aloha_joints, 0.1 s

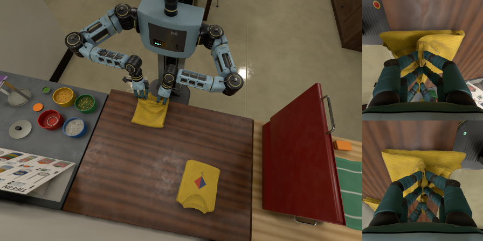R joints 74 48 -82 134 68 -83 -94, 373 -82 879, 22 17 -96, -98 4 -21, 0, tips 19 -6 132, 19 10 131, -19 9 131, -19 -6 132. L joints 80 35 -88 127 -112 83 93, 378 29 879, 22 -17 -96, 98 4 21, 0, tips 19 6 131, 19 -11 130, -19 -4 131, -19 5 132. Torso joints 639. Base. Camera 853 149 1783, -39 2 -92, -19 98 10
[1.391, 0.614, -1.531, 2.216, -1.955, 1.443, 1.625, 0.00, 0.019, 0.006, 0.131, 0.019, -0.011, 0.130, -0.019, -0.004, 0.131, -0.019, 0.005, 0.132, 1.293, 0.831, -1.437, 2.335, 1.180, -1.453, -1.635, 0.00, 0.019, -0.006, 0.132, 0.019, 0.010, 0.131, -0.019, 0.009, 0.131, -0.019, -0.006, 0.132, 0.639, 0.000, 0.000, 0.000]

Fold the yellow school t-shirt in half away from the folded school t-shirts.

[1.354, 0.620, -1.583, 2.282, -2.062, 1.436, 1.704, 0.00, 0.019, -0.020, 0.114, 0.019, 0.026, 0.106, -0.019, 0.031, 0.103, -0.019, -0.032, 0.103, 1.249, 0.840, -1.493, 2.404, 1.053, -1.444, -1.560, 0.00, 0.019, 0.021, 0.114, 0.019, -0.026, 0.104, -0.019, -0.029, 0.104, -0.019, 0.031, 0.102, 0.639, 0.000, 0.000, 0.000]
